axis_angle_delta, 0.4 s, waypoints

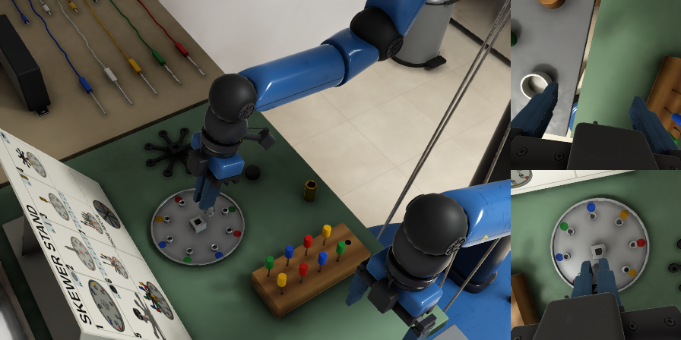R 629 -208 87, 27 -1 -96, -5 -100 -1, 9. L 563 160 131, 17 0 -99, 0 -100 0, 94. Base. Camera 970 361 954, -40 -50 -77, -80 59 3

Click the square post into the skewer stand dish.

right position: 2.4 -0.6 -0.4; rotation: -0.48 -0.51 0.72 0.7; gripper: 0.0
left position: 0.0 0.0 0.0
base: 0.0 0.0 0.0
